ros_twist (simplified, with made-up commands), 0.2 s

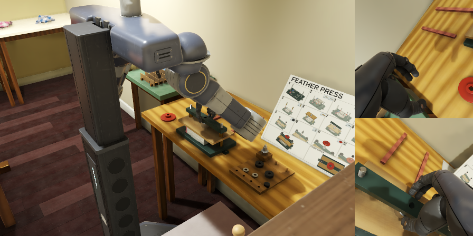R 359 41 112, -1 1 -100, 100 0 -1, 42, tips 15 18 124, 24 75 126, 6 75 125, -10 41 63, -21 39 56. L 370 373 202, 0 -1 -100, -91 42 0, 44, tips 15 -17 124, 24 -76 125, 6 -77 125, -10 -41 66, -21 -39 59. Base. Camera -395 -868 807, 48 72 -51, 82 -57 -3

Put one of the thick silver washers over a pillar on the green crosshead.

right_twist: {linear: {x: 0.000, y: 0.000, z: 0.000}, angular: {x: 0.00, y: 0.00, z: 0.00}}
right_gripper: {position: 0.042}
right_thumb: {thumb_x: 0.000, thumb_y: 0.005, thumb_z: 0.000}
right_index: {index_x: 0.000, index_y: 0.000, index_z: 0.000}
right_middle: {middle_x: 0.000, middle_y: 0.000, middle_z: 0.000}
right_ring: {ring_x: 0.000, ring_y: -0.003, ring_z: 0.008}
right_little: {little_x: -0.003, little_y: -0.001, little_z: 0.010}
left_twist: {linear: {x: 0.000, y: 0.000, z: 0.000}, angular: {x: 0.00, y: 0.00, z: 0.00}}
left_gripper: {position: 0.044}
left_thumb: {thumb_x: 0.000, thumb_y: 0.000, thumb_z: 0.000}
left_index: {index_x: 0.000, index_y: 0.000, index_z: 0.000}
left_middle: {middle_x: 0.000, middle_y: 0.000, middle_z: 0.000}
left_ring: {ring_x: 0.000, ring_y: 0.000, ring_z: 0.000}
left_little: {little_x: 0.000, little_y: 0.000, little_z: 0.000}
cmd_vel: {linear: {x: 0.000, y: 0.000}, angular: {z: 0.00}}
